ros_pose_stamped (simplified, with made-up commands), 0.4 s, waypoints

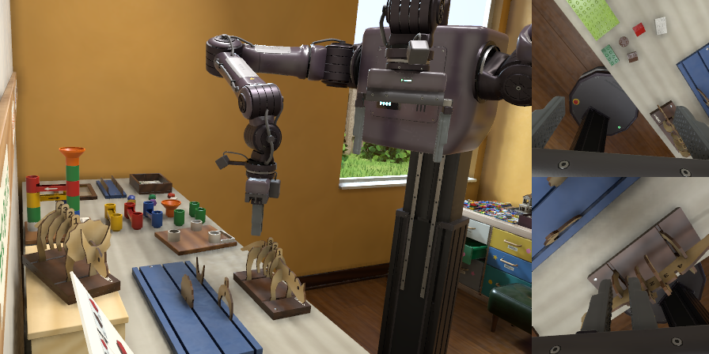R 383 -187 175, -1 1 -100, -79 -61 0, 16. L 442 158 413, 0 0 -100, 50 -87 0, 110. Camera 1110 506 512, -71 -67 -21, -69 72 7
right_pose: {position: {x: 0.3833, y: -0.1872, z: 0.1753}, orientation: {x: -0.897, y: 0.443, z: 0.004, w: 0.001}}
right_gripper: {position: 0.0159}
left_pose: {position: {x: 0.4423, y: 0.1584, z: 0.4128}, orientation: {x: -0.966, y: -0.257, z: 0.002, w: 0.002}}
left_gripper: {position: 0.1100}

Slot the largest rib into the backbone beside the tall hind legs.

right_pose: {position: {x: 0.4521, y: -0.1735, z: 0.1566}, orientation: {x: -0.774, y: 0.634, z: 0.003, w: 0.000}}
left_pose: {position: {x: 0.4421, y: 0.1584, z: 0.4132}, orientation: {x: -0.966, y: -0.257, z: 0.002, w: 0.002}}
